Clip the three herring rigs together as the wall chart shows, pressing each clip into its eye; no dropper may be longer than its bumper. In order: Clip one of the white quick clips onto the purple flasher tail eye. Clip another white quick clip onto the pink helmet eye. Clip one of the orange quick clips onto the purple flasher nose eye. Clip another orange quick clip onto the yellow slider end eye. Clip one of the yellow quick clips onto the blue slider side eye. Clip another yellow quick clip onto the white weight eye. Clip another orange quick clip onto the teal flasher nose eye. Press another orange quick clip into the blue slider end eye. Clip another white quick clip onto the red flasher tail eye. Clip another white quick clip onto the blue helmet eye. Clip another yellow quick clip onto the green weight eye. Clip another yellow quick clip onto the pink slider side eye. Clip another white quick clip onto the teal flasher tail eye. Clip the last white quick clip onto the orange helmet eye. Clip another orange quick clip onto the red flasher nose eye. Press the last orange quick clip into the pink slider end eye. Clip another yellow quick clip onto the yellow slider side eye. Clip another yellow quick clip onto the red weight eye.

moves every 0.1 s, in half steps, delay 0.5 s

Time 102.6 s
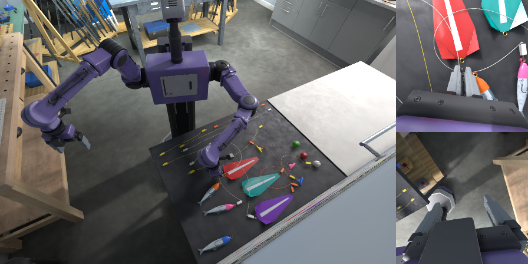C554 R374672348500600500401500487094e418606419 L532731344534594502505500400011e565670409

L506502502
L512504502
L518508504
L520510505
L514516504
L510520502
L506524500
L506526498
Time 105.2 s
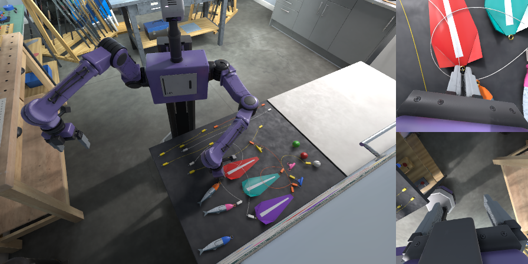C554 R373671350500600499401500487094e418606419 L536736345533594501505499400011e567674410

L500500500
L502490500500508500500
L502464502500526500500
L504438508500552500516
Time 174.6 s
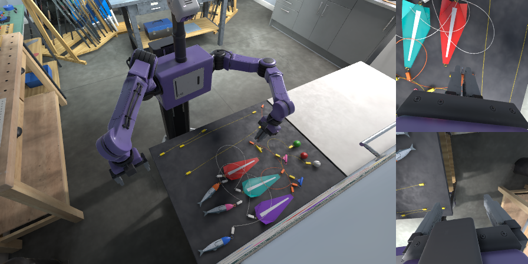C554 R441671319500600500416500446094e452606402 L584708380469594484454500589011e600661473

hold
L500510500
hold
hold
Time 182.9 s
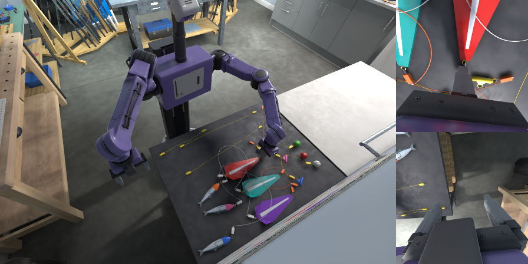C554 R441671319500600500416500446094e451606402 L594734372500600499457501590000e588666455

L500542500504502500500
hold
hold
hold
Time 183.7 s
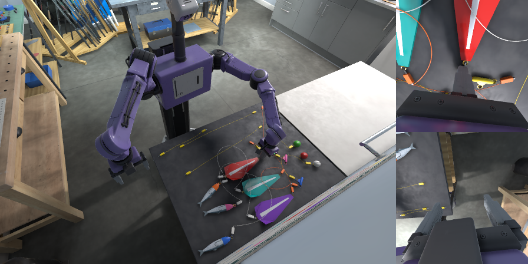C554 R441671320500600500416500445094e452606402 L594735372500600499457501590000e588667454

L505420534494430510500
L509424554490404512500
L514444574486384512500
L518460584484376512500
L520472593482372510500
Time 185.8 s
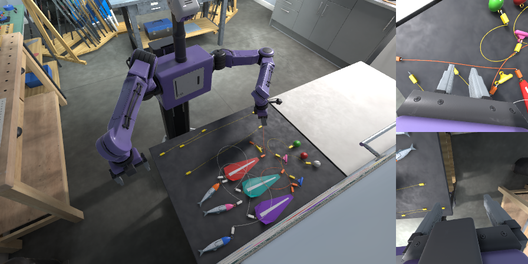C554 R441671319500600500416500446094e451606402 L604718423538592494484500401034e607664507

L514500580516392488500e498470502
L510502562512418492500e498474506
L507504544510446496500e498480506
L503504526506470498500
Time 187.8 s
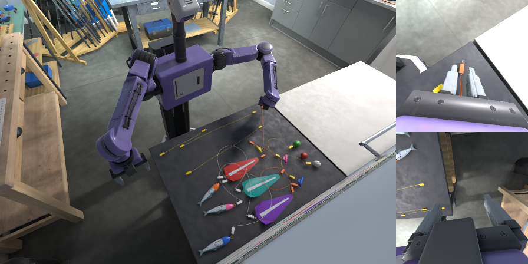C554 R441671319500600500416500445094e451607402 L614727467517581556596500471023e606661516

hold
hold
hold
L500498500
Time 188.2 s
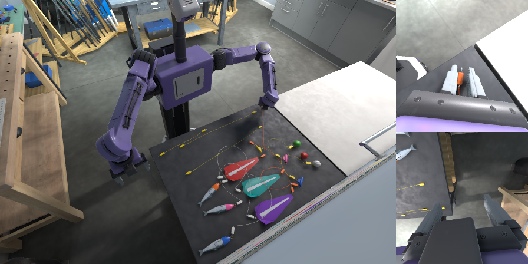C554 R442671319500600500416500446094e451607402 L617733472516581556596500471023e605664521

L500482500
L500460500500502498500
L502420494500512498500
L506386486500524500500
L517364462500536500500e494436492
L528362439502542500500e495412466
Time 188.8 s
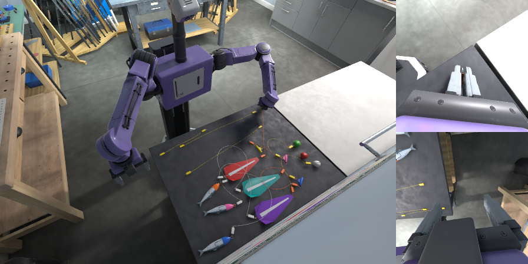C554 R441671319500600500416500446094e451607402 L617734472516581556596501471011e605664521

L544382407502546500500e496402432
L555412379502546500500e498418406
L562448358500546500500
L558474343498548500500
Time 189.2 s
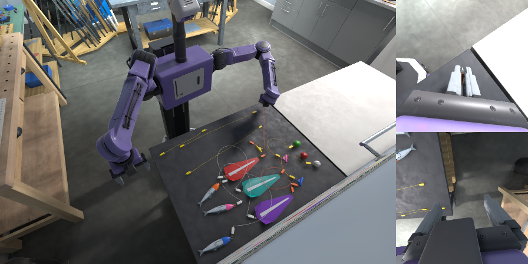C554 R442671319500600500416500446094e451607402 L617724471520581555594500466011e605662523

L548492333498548500500
L532498329498550498500
L514502324498548498500
L498502324496548500500
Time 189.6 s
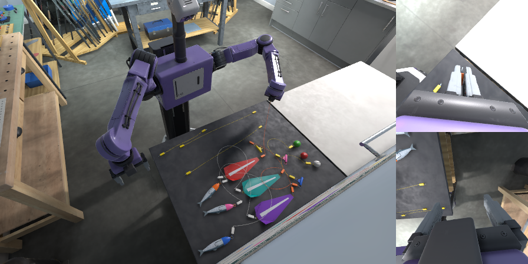C554 R441671319500600500416500446094e451606402 L623705459531581550584501446010e604648515

L482504324496548500500
L472504325496550500500
L462508327498550500500
L456512329498550500500
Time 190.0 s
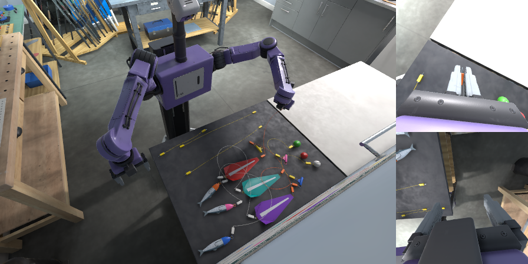C554 R442671319500600500416500446094e452606402 L631702435542581541568501427010e603644495

L454524333498548500500
L454542337498548500500
L458572353498548500500
L463600371498548500500
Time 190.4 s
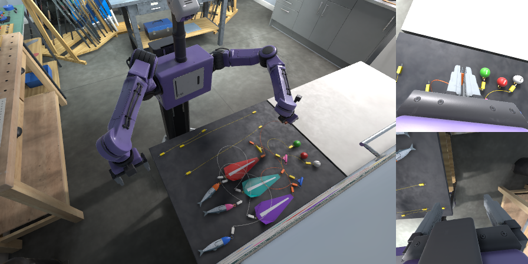C554 R441671319500600500416500446094e452606402 L630702408551581529548501412010e598646475

L474620407498546500500
L483626442498540500500
L491608470496528500500
L496582488
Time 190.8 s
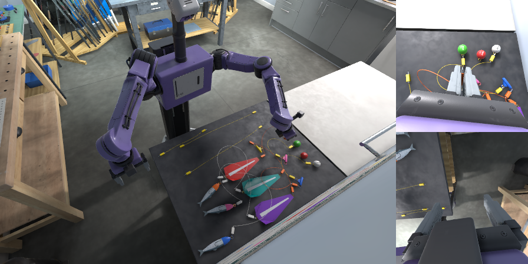C554 R441671319500600500416500446094e452606402 L624704382557581515524501403010e588651457

L498550496
hold
hold
hold
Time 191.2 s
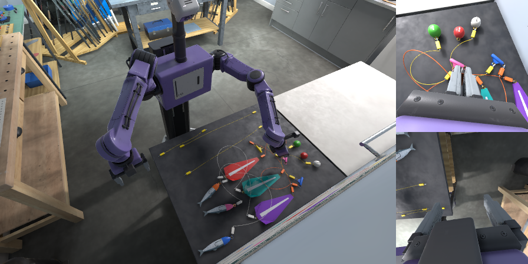C554 R441672319500600500416500446094e452606402 L619720365559581501500501400010e580662447

L500502502
hold
hold
hold
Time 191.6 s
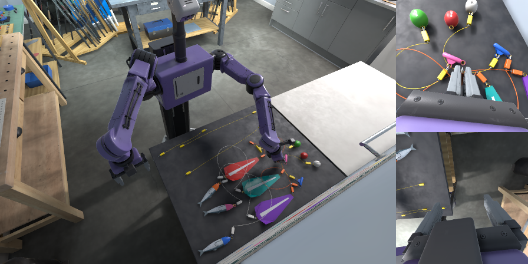C554 R442671319500600500416500445094e452606402 L619730363559581496494500400010e581668447

hold
L506502500
L514504498502500500500
L520506497
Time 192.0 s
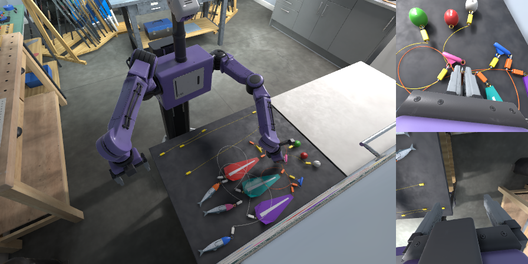C554 R441671319500600500416500446094e452606402 L619730363559581496494500400010e581668447

L522510497
L516516496
L512520498
L506524498
L504526500
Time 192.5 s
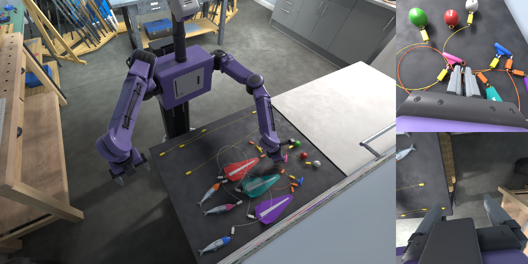C554 R441671319500600500416500446094e452606402 L619730363559581496494500400010e580668447

L502530498
L502538498
L502544498
L502550498
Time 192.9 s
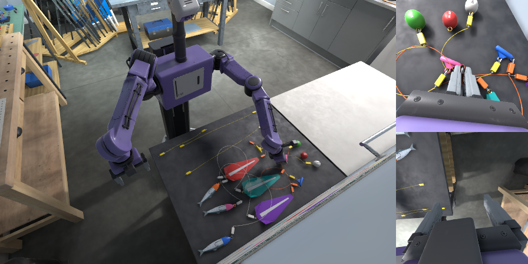C554 R441671319500600500416500446094e452606402 L622733363558581497494501400010e579670446

L502552498
hold
hold
hold
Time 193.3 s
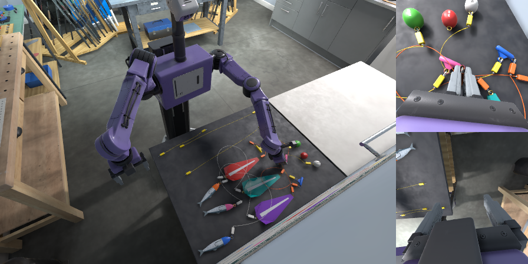C554 R441671320500600500416500446094e452606402 L623734363560580496494500400010e577672445

L502518500
L502494502
L502490502
L500490502500500506510
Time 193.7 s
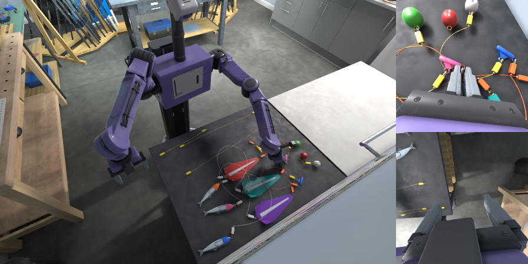C554 R440671320501600499416500445094e452606402 L623734363561579496494500400011e576673444

L500492502500500502507
L496488502
L490462506500498502500
L478434509500494502516
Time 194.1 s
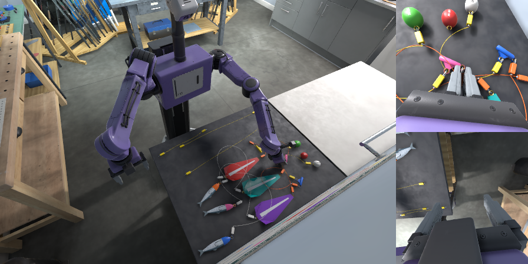C554 R441671320500600500416500445094e452606402 L623734363560580496494500400011e577672445

L443418527500488506500
L405424546500482508500
L374444561500478510500
L358464568502476510500
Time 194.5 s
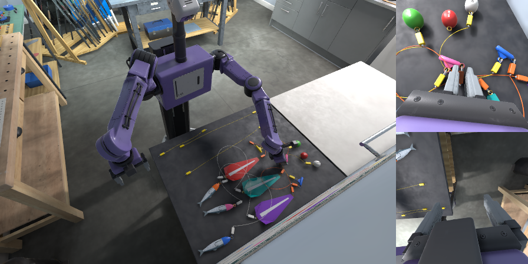C554 R441671319500600500416500446094e451606402 L623733363559581496493500400018e578671446

L352482572502476510500e515468520
L350492574502476510500e508476512
L348498574502476510500
L348500574500476510500
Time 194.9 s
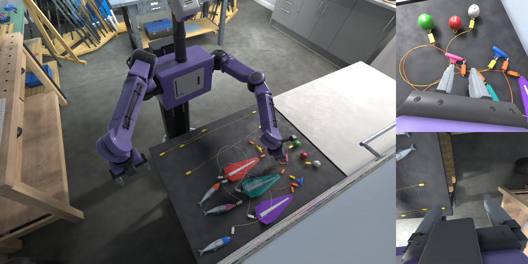C554 R442671319500600500416500446094e452606402 L616723366557582499498500400034e582663449

L346500574500476510500
L346500574500476512500
L346500574500476512500
L346500574500476512500
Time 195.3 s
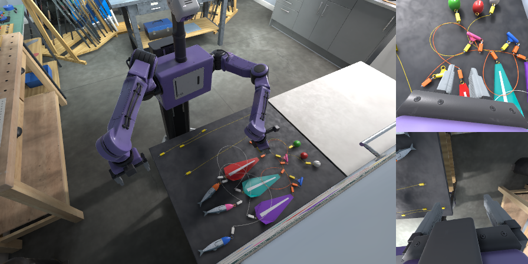C554 R441671319500600500416500445094e451606402 L594718376552585505510499401034e586656453

L346500574500476510500
L346502574498476510500
L346502572498476510500
L346502572498476510500
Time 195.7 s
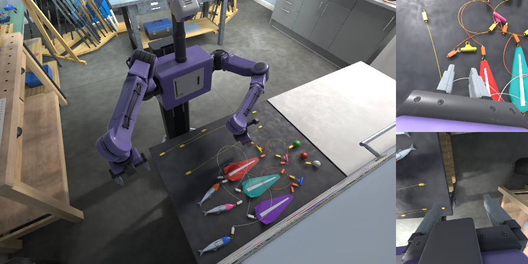C554 R441671319500600500416500446094e451607402 L570718387547588510522499402034e585654453

L346504572498476510500
L350510572498476510500
L364526567498478510500
L385540557496480508500
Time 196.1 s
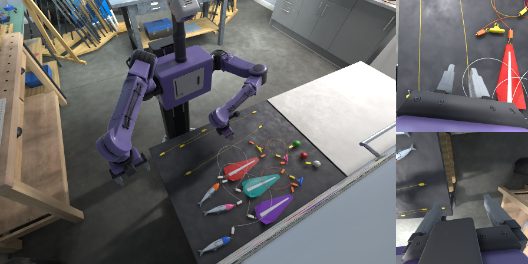C554 R441671319500600500416500446094e451607402 L547718398541590514534500406034e582655450

L421548538498486506500
L453546523498490506500
L480532509
hold
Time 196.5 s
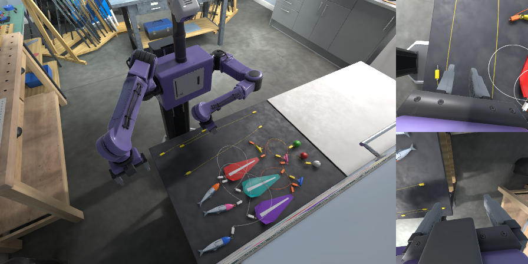C554 R441671319500600500416500446094e451607402 L523719409534592517546500411034e575660444

hold
hold
hold
L518508512500498500489
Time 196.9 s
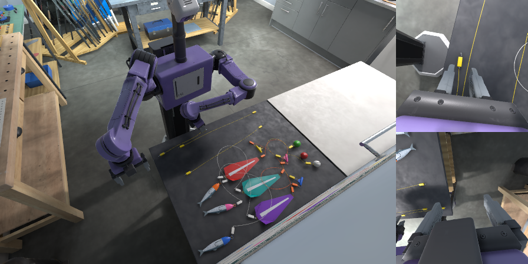C554 R441671319500600500416500446094e451607402 L508725416530594519553500415034e569670440

L533518525
L547528533500496498500
L549534535500496498500
L537534525
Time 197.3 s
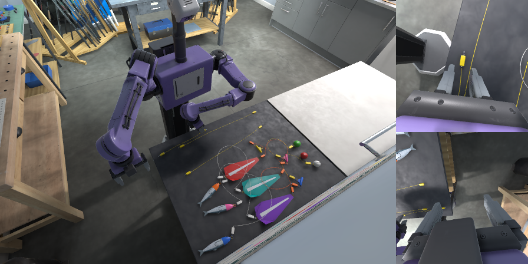C554 R441671319500600500416500446094e451607402 L508727416528594519554500416034e569672440

L524532515500498500500
L510520506
L504512502500500500477
hold
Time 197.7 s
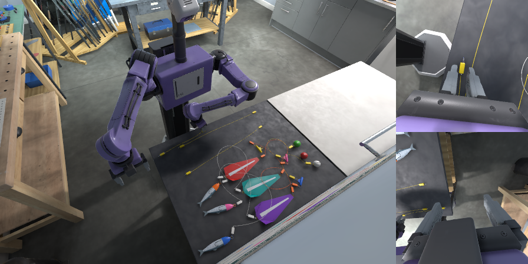C554 R441671319500600500416500446094e451607402 L512730419528594519555500417023e573673442

hold
hold
L500500500
L502484500
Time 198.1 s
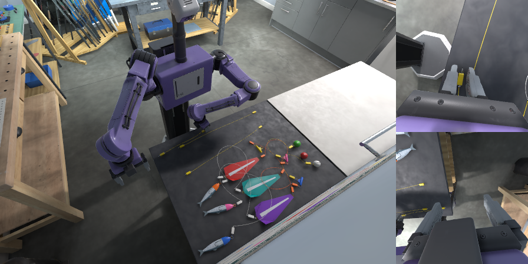C554 R441671319500600500416500446094e451607402 L516734422528594519557500418022e577676445

L508466498500502500500
L538442501500518500500
L574430506500536500500
L614438513500554500500
L642456520500564500500
L659476528500568498500
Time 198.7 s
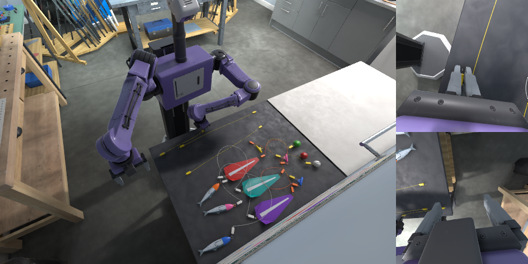C554 R441671319500600500416500446094e451607402 L516734422528594519556500417011e577676445

L665488532500570498500
L667494538500572498500
L665498544502574498500
L663498550502574498500
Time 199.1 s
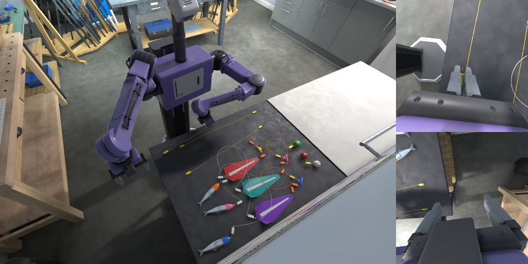C554 R441672319500600500416500446094e451607402 L525725422530594514544500410011e584668450

L661500556500574498500
L658500562500576498500
L656500568500576498500
L654500574500578498500
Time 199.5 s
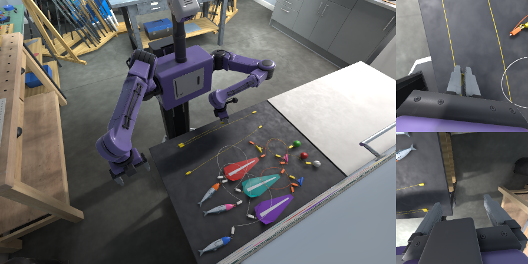C554 R441671319500600500416500446094e451607402 L550722426533594502508499400011e600659473

L654500574500578498500
L656500562500578498500
L653500538498578498500
L625500479498582498500
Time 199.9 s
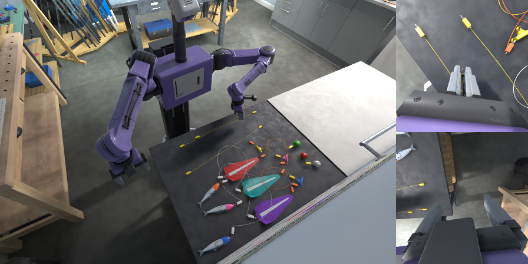C554 R441671319500600500416500446094e451607402 L575722434532594489469500405011e607659507

L584500420498584498500
L531500371498586498500
L490500346498588498500
L460498337498588500500e554450355
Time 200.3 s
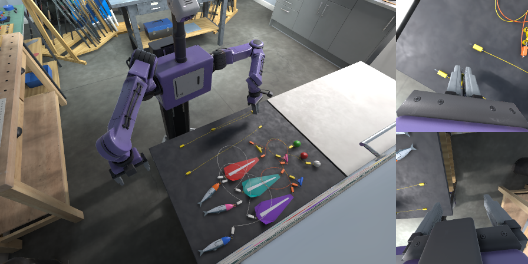C554 R441671319500600500416500446094e451607402 L599722445525594477433500426011e597669541

L446498337498590500500e542458345
L438500338498590500500e528468337
L434504340498590500500e514478330
L437524360498584500500e504496346
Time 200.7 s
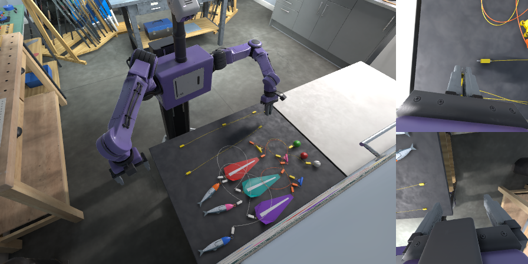C554 R442671319500600500416500446094e451607402 L615722438512594469408500462011e599668539

L445542387498572500500
L462552429498550500500
L477550463
L488536488
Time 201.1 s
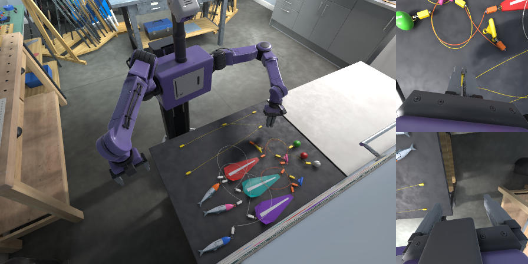C554 R441671319500600500416500446094e451607402 L609722414497594467400500509011e606661515

hold
L496508500500502500500
hold
hold
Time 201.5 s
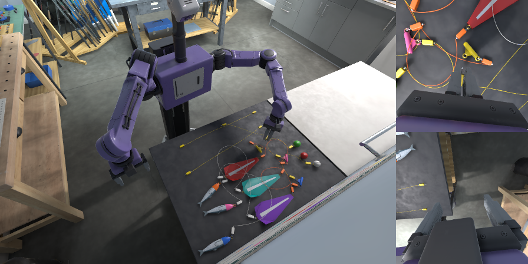C554 R441672319500600500416500446094e452606402 L601727394484594470412500547011e606661494

hold
L496502496
L492504490
L488508484
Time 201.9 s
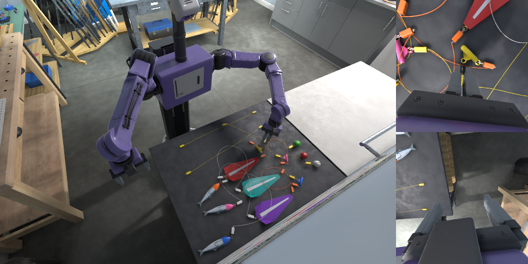C554 R442671319500600500416500446094e452606402 L600731393483594470414500551011e606662491

L487510480
L490514484
L492520490
L498524494
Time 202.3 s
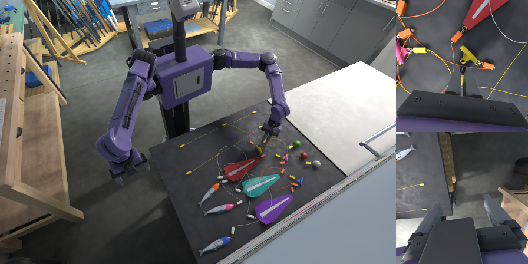C554 R441671319500600500416500446094e452606402 L600731393482594471414500552011e606662491

L500526498
L500530498
L500538498
L500544498
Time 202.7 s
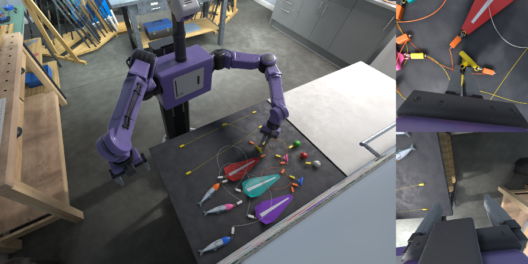C554 R441671319500600500416500446094e452606402 L598733390482594471414500552011e606663488

L502550498
L502550498
hold
L502542498
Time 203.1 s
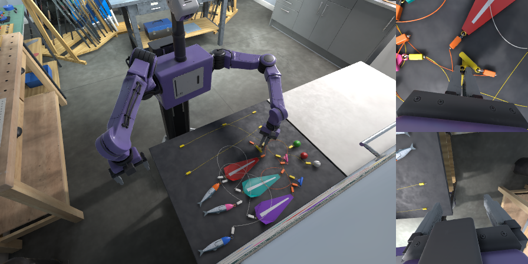C554 R441671320500600500416500445094e452606402 L598734389483594470414501552011e605664487

hold
hold
L500514500
L500490502
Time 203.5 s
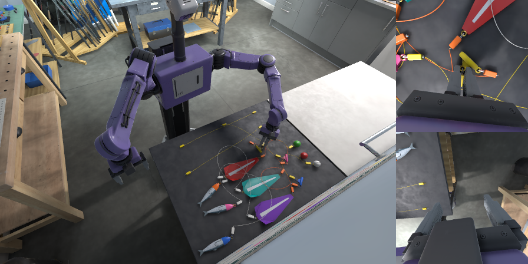C554 R441671320500600500416500445094e452606402 L598736389483594469414501552011e605664487

L500488502
L500488502502500502510
L498488502500500500507
L496486504
L492462508498506502500
L484434518496514504516
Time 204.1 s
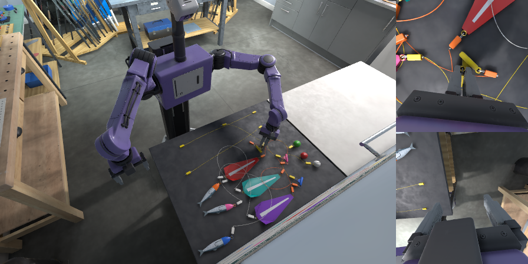C554 R441671320500600500416500446094e452606402 L598736389483594470414501552011e605664487

L455416543492528506500
L424420572490540508500
L398440597488546512500
L385460611488550514500
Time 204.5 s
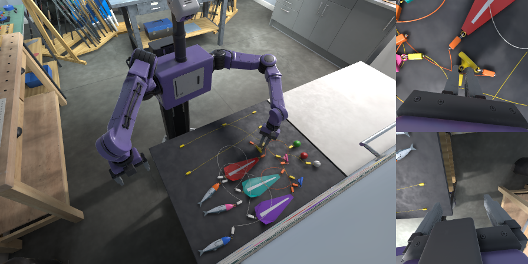C554 R441671319500600500416500446094e452606402 L597734389482594470414500552018e605663487

L379480617488552516500
L377492617490552516500
L375500619490552518500
L377506617492552518500
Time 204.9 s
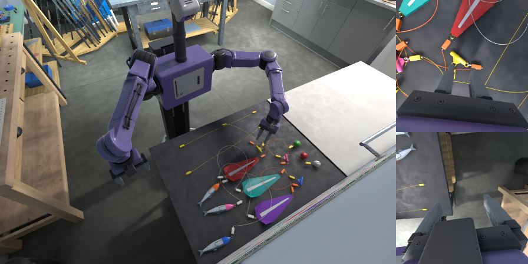C554 R442671319500600500416500446094e452606402 L592723394477592470421500561034e606660494

L387520609494550518500
L404534592496544516500
L432544564498534514500
L461544537498522510500
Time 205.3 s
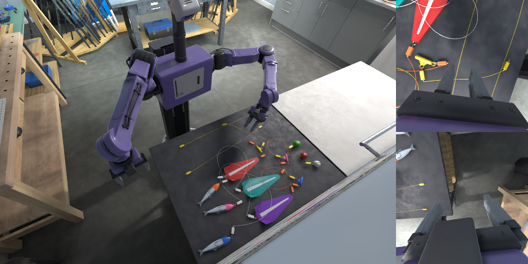C554 R442671319500600500416500446094e452606402 L575718412463588471440501580034e607661510

L482532518500512506500
hold
hold
L500502500
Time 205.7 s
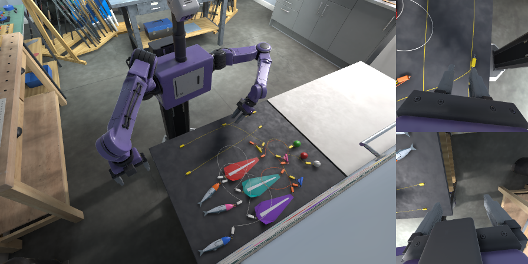C554 R441671319500600500416500446094e452606402 L557721428449583479462500593034e605664521

hold
hold
L480508493500496500489
L460516489500492500500
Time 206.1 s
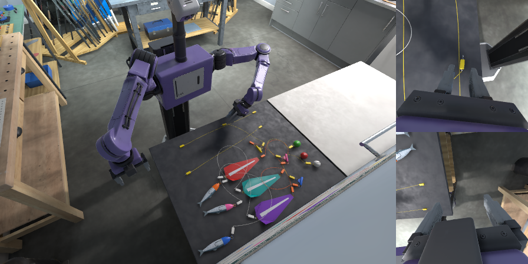C554 R442671319500600500416500446094e452606402 L552726433444581483471500596034e605666521

L444528485500488500500e509510470
L442534483498486500500e507512466
L456534487e503514474
L474530491e502510482
L488520498e500508488
